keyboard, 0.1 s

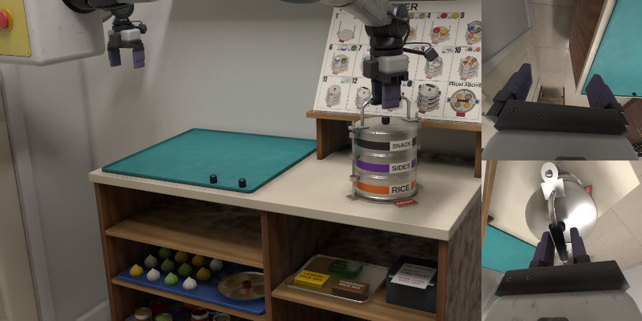R 301 317 1412, 0 100 3, 32 3 -95, 30. L -371 293 2042, 0 100 0, 80 0 -60, 94. Base. Camera 532, -2 29 96, 100 5 0

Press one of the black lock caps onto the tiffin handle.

R> r12 z3
